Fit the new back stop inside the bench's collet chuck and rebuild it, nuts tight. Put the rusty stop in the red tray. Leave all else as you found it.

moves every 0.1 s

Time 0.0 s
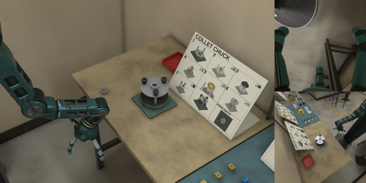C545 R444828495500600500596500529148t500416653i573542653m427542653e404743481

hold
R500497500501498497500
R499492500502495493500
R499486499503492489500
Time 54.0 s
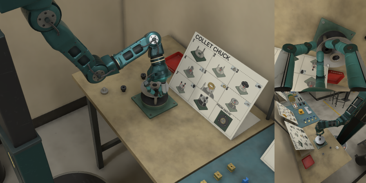C545 R520784536500600500458500591020t500482650i518510651m486508650e456738520

R481502501t500496502i501501501m495503502
R475503505i505503502m496502502
R472503509t500496502m498501502
R481505513m503498501
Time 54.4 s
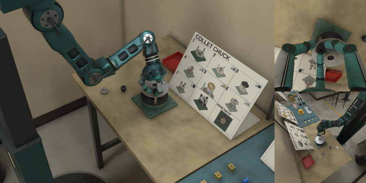C545 R516783537502600501458500591030t500479652i518510652m475514653e451740519

R497507514m506496500
R509505515m506497499
R513501514m503499499
R516499516
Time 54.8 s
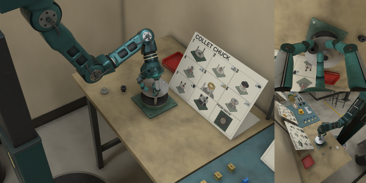C545 R514785541499600499458501591031t500473654i519511652m481511653e453738522

R518499517t500506499
R516500508t500512497
R511500496t500515496
R508499488t500512496
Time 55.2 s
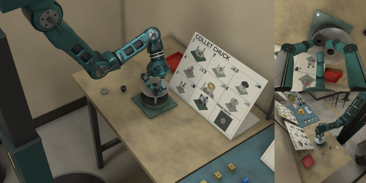C545 R520785544500600499458501591028t500477653i519511652m482511653e458736524

R507499484t500508497
R506499479t500503499i497498500
R505500477t500497501i492496498
R498500485t500495502i488493497
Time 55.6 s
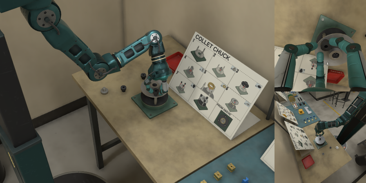C545 R521784538499600500458500591030t500484651i528516655m482511653e458736521

R489500495t500495502i487492496
R484500501t500497501i489494496
R482500502i493496497
R478500504i498499499
